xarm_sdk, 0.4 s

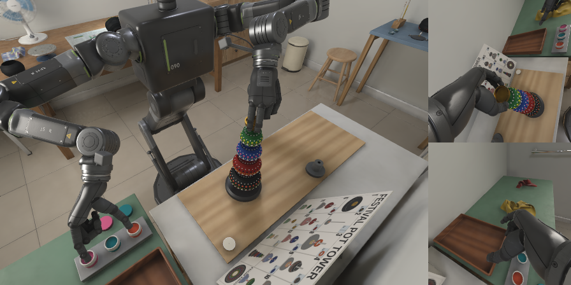R 454 -463 997, 63 10 -77, 13 -99 -2, 58, tips 15 -3 124, 15 97 125, 6 44 74, -10 41 66, -21 39 59. L 449 -22 1115, 0 1 -100, -73 68 1, 40, tips 15 -19 125, 24 -73 126, 6 -73 125, -10 -40 61, -21 -40 55. Base. Camera 749 -382 1515, -55 41 -73, 61 79 -1
right.set_servo_cartesian([453.8, -462.7, 997.5, -178.6, -39.2, 6.5])
right.set_gripper_position(517)
right.move_thumb(15.4, -3.0, 124.2)
right.move_index(14.7, 97.4, 125.1)
right.move_middle(6.2, 43.5, 74.2)
right.move_ring(-9.7, 40.6, 66.4)
right.move_little(-21.4, 39.4, 59.1)
left.set_servo_cartesian([449.2, -21.8, 1115.1, 179.5, 0.2, -132.9])
left.set_gripper_position(351)
left.move_thumb(15.1, -18.5, 124.6)
left.move_index(23.9, -72.9, 125.9)
left.move_middle(5.8, -73.4, 125.4)
left.move_ring(-9.6, -40.2, 60.6)
left.move_little(-21.0, -39.7, 54.9)
base.move(0.0, 0.0, 0.0)

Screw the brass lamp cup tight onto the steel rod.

right.set_servo_cartesian([453.9, -463.1, 997.4, -178.6, -39.2, 6.5])
right.set_gripper_position(519)
right.move_thumb(15.4, -3.1, 124.2)
right.move_index(14.8, 97.4, 125.1)
right.move_middle(6.3, 43.5, 74.3)
right.move_ring(-9.7, 40.6, 66.6)
right.move_little(-21.2, 39.4, 59.2)
left.set_servo_cartesian([450.0, -22.2, 1115.8, 179.4, 0.2, -177.9])
left.set_gripper_position(221)
left.move_thumb(15.7, -33.5, 122.2)
left.move_index(23.1, -64.8, 124.6)
left.move_middle(5.8, -65.3, 123.3)
left.move_ring(-9.6, -40.8, 57.9)
left.move_little(-21.1, -40.6, 52.5)
base.move(-0.1, 0.0, 0.0)
